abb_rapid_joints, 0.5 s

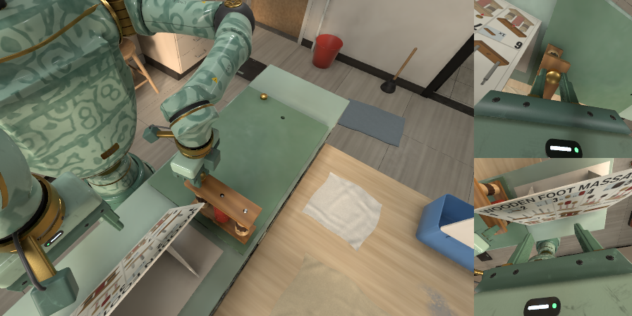R joints 134 35 -109 93 -97 113 -163, 476 -182 1191, 0 0 -100, 0 -100 0, 80. L joints 104 20 -91 94 133 -111 121, 469 49 1054, 0 0 -100, -19 98 0, 26. Torso joints 339. Base. Camera 678 -137 1552, -29 47 -84, 82 58 4
T_ROB_R: MoveAbsJ [133.7,35.0,-108.9,93.3,-97.2,112.8,-163.2], vmax, fine, tool0;
T_ROB_R: g_MoveTo 80.0;
T_ROB_L: MoveAbsJ [103.8,19.7,-91.1,94.1,132.7,-110.5,121.4], vmax, fine, tool0;
T_ROB_L: g_MoveTo 26.4;
Set_torso [339.2];
Set_base [0.0,0.0,0.0];

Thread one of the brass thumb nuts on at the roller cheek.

T_ROB_R: MoveAbsJ [133.7,35.0,-108.9,93.1,-97.2,112.8,-163.3], vmax, fine, tool0;
T_ROB_L: MoveAbsJ [101.0,19.7,-88.0,94.0,131.7,-113.7,106.1], vmax, fine, tool0;
T_ROB_L: g_MoveTo 0.0;
Set_base [-0.1,0.0,0.0];
